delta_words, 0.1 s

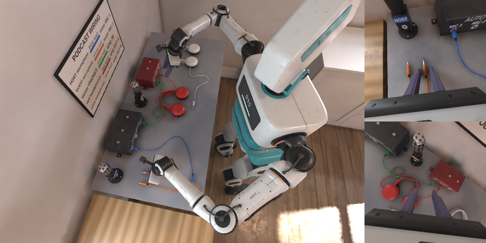R -104 857 750, -32 95 8, -20 -15 97, 45. L -186 1037 223, -39 92 8, 20 0 98, 29. Base. Camera 1854, -1 89 45, 100 1 0

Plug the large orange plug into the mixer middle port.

R right 0 L right 0 close 29 B500500500
